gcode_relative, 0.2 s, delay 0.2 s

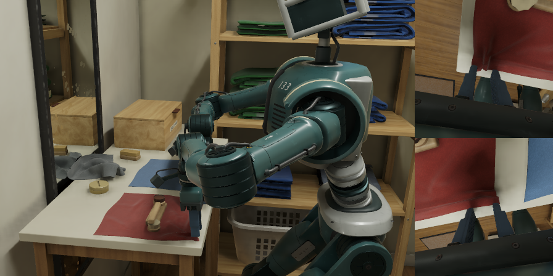R 319 21 23, -6 -1 -100, 1 -100 1, 31. L 316 201 23, -8 0 -100, 0 -100 0, 24. Base. Camera 191 1116 542, 11 -95 -30, -99 -12 2

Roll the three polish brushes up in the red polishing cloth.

T2 G91 G1 X-0.8 Y-0.2 Z0.1 A0.0 B-0.2 C0.0 S21.2
